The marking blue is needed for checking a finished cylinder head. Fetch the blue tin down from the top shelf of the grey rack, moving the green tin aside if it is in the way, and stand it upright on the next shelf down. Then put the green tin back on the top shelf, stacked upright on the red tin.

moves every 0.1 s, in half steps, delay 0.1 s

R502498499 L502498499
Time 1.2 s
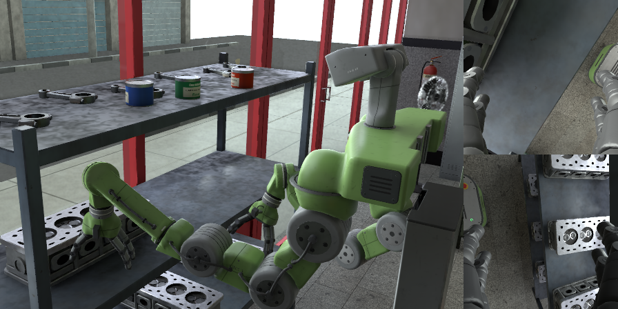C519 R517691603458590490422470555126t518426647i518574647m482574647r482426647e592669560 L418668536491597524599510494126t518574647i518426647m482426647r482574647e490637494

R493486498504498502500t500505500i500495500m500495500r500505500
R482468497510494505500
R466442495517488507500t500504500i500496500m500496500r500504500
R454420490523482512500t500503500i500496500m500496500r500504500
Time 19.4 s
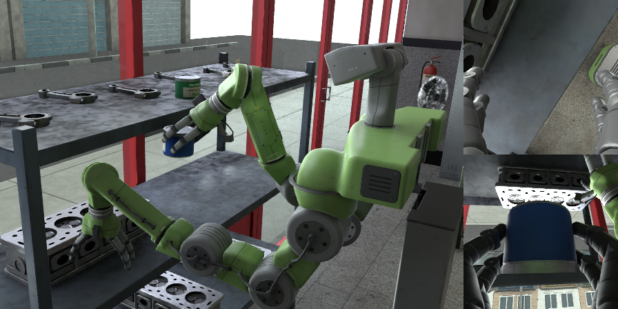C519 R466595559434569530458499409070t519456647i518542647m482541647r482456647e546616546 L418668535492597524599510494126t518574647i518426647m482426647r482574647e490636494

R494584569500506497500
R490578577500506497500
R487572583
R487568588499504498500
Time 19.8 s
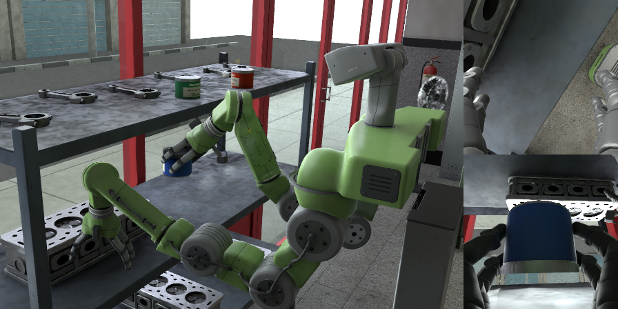C519 R463613574437570532454499411070t519456647i518542647m482541647r482456647e546632554 L418668535491597524599510494126t518574647i518426647m482426647r482574647e490637494

R488564590500506500500
R488562590500506500500
R489562589
R491562590501504502500
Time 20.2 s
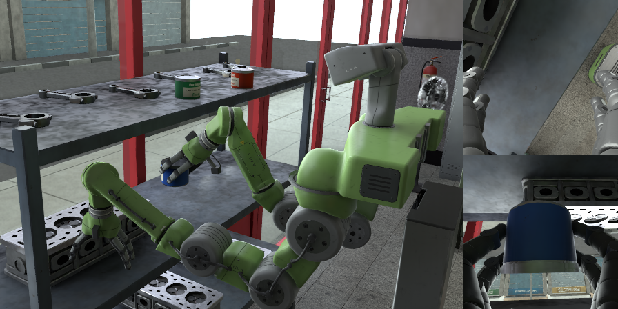C519 R460628593438571534451499413070t519456647i518542647m482541647r482456647e545643563 L418668536491597524599510494126t518574647i518426647m482426647r482574647e490637494

R492564589501504502500
R494566587500504500500
R497570585
R497572582501502502500
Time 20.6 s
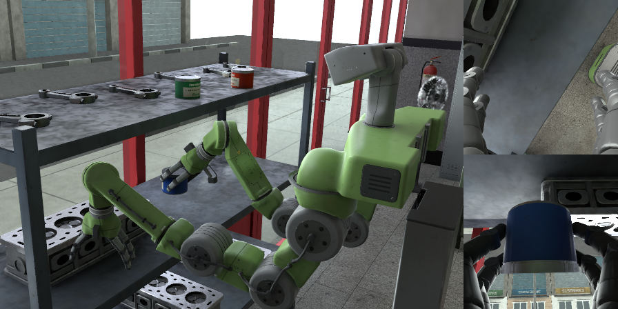C519 R457642611439571535449499414070t519456647i518542647m482541647r482456647e546652572 L418668536491597524599510494126t518574647i518426647m482426647r482574647e490637494

R499576578501504502500
R501578571
R501576562
R499568551
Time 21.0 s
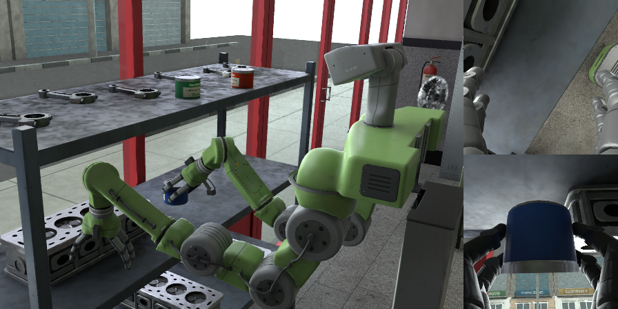C519 R456659628439571536448499415070t519456647i518542647m482541647r482456647e550660578 L418668536491597524599510494126t518574647i518426647m482426647r482574647e490637494

R500554537
R500538521
R501518510
hold
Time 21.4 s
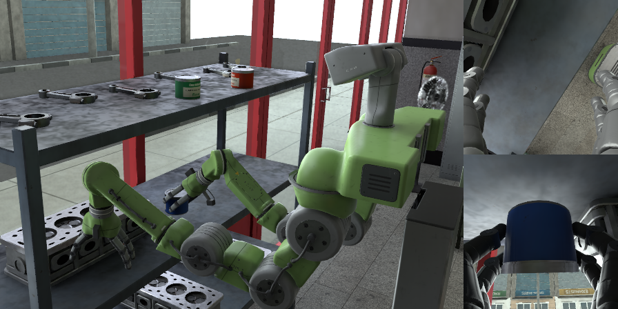C519 R456670635439571536448499415070t519456647i518542647m482541647r482456647e552665580 L418668536491597524599510494126t518574647i518426647m482426647r482574647e490637494

Re490516506
Re490514504
hold
hold
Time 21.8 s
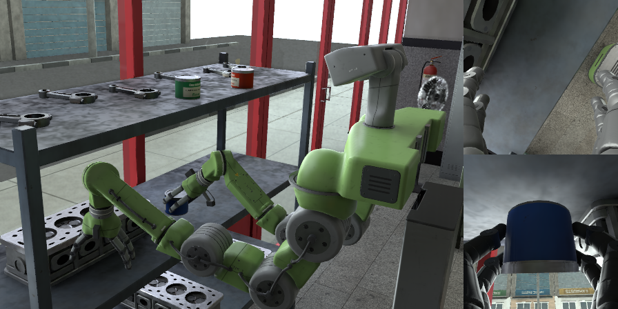C519 R456670635439570537448499415070t519456647i518542647m482541647r482456647e552667581 L418668536491597524599510494126t518574647i518426647m482426647r482574647e490637494

hold
hold
R505496496
R502494496
hold
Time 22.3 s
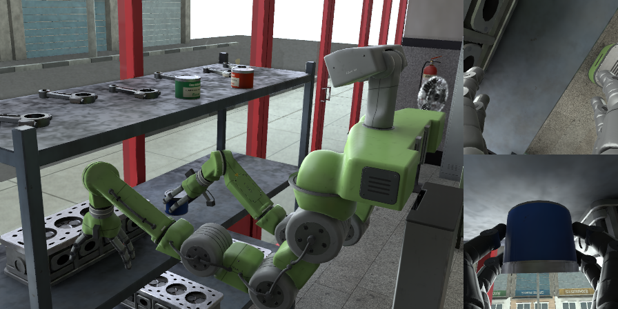C519 R456670635439571536448499415070t519456647i518542647m482541647r482456647e551667581 L418668536491597524599510494126t518574647i518426647m482426647r482574647e490637494

hold
hold
R504510505
R502524511
R502532514
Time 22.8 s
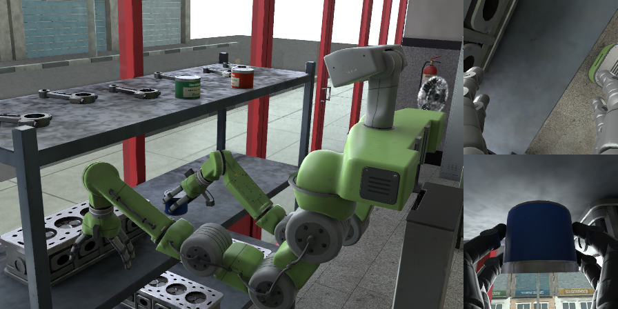C519 R455671635439570537448499415070t519456647i518542647m482541647r482456647e551667581 L418668536491597524599510494126t518574647i518426647m482426647r482574647e490637494

R502530511
R501528507
R501524504
R501518502
